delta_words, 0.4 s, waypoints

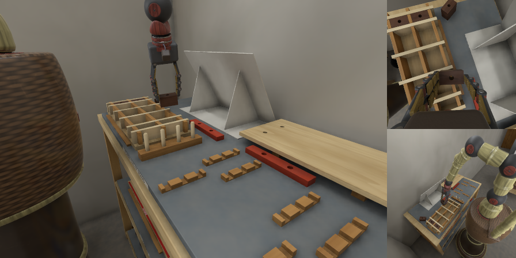R -103 173 776, -1 96 27, 96 -6 27, 66. Base. Camera 321, -1 38 92, 100 3 0

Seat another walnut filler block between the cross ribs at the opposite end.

R right 14 down 1 near 95 tipaway 1 ccw 14 close 9 B500500500
